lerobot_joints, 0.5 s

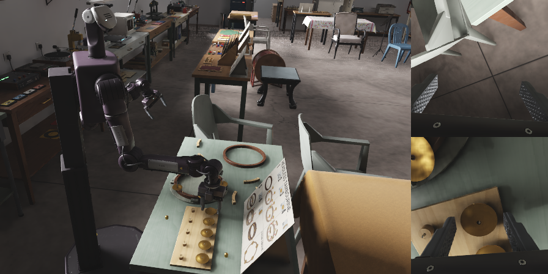R joints 7 5 32 86 11 -95 87, 423 -468 34, 0 0 -100, 76 -65 0, 63. L joints -21 -6 16 137 -2 -87 -79, 399 319 195, 46 13 -88, -78 -41 -47, 110. Torso joints 827. Base. Camera -60 -1523 973, 35 82 -45, 93 -37 3
{"right_j1.pos": 7.1, "right_j2.pos": 5.5, "right_j3.pos": 31.7, "right_j4.pos": 85.9, "right_j5.pos": 11.1, "right_j6.pos": -94.6, "right_j7.pos": 87.2, "right_grip.pos": 57, "left_j1.pos": -20.8, "left_j2.pos": -6.3, "left_j3.pos": 15.6, "left_j4.pos": 137.4, "left_j5.pos": -1.9, "left_j6.pos": -87.0, "left_j7.pos": -78.9, "left_grip.pos": 100, "t1.pos": 826.7, "forward.pos": 0.0, "left.pos": 0.0, "turn_left.pos": 0.0}

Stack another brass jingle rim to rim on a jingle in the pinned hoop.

{"right_j1.pos": 7.2, "right_j2.pos": 5.6, "right_j3.pos": 31.6, "right_j4.pos": 85.7, "right_j5.pos": 11.1, "right_j6.pos": -94.8, "right_j7.pos": 87.1, "right_grip.pos": 35, "left_j1.pos": -20.8, "left_j2.pos": -6.3, "left_j3.pos": 15.6, "left_j4.pos": 137.4, "left_j5.pos": -1.8, "left_j6.pos": -87.0, "left_j7.pos": -78.9, "left_grip.pos": 100, "t1.pos": 826.7, "forward.pos": 0.0, "left.pos": 0.0, "turn_left.pos": 0.0}
